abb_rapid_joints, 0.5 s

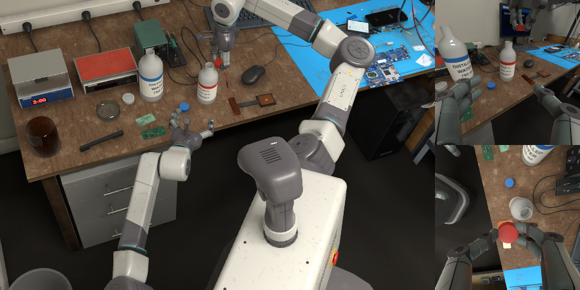R joints 64 99 -45 92 -84 97 -134, 446 -593 226, 0 0 -100, 64 -77 0, 23, tips 0 -21 145, 12 20 146, -12 19 146. L joints 65 -9 -75 74 -123 24 -100, 450 -415 141, 18 -94 -30, -98 -19 0, 87, tips 0 53 146, 12 -51 146, -12 -51 146. Torso joints 173. Camera 105 475 1401, 16 -54 -82, -92 -39 8
T_ROB_R: MoveAbsJ [64.2,99.1,-44.7,92.3,-84.3,96.7,-133.6], vmax, fine, tool0;
T_ROB_R: g_MoveTo 23.3;
T_ROB_R: Set_thumb [0.0,-21.1,144.7];
T_ROB_R: Set_index [11.5,19.5,146.4];
T_ROB_R: Set_middle [-11.5,19.2,146.2];
T_ROB_L: MoveAbsJ [64.6,-8.8,-74.9,74.0,-122.6,24.3,-99.9], vmax, fine, tool0;
T_ROB_L: g_MoveTo 86.9;
T_ROB_L: Set_thumb [0.0,52.6,145.8];
T_ROB_L: Set_index [11.5,-51.4,146.5];
T_ROB_L: Set_middle [-11.5,-51.4,146.5];
Set_torso [173.4];

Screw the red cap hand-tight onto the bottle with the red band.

T_ROB_R: MoveAbsJ [65.2,90.8,-39.9,80.8,-91.8,102.4,-158.4], vmax, fine, tool0;
T_ROB_R: g_MoveTo 8.7;
T_ROB_R: Set_thumb [0.0,9.1,129.4];
T_ROB_R: Set_index [11.5,-5.9,135.7];
T_ROB_R: Set_middle [-11.5,-6.6,135.3];
T_ROB_L: MoveAbsJ [66.4,-18.8,-78.7,56.6,-109.2,17.3,-112.9], vmax, fine, tool0;
T_ROB_L: g_MoveTo 87.3;
T_ROB_L: Set_thumb [0.0,52.7,145.8];
T_ROB_L: Set_index [11.5,-51.8,146.4];
T_ROB_L: Set_middle [-11.5,-51.8,146.4];
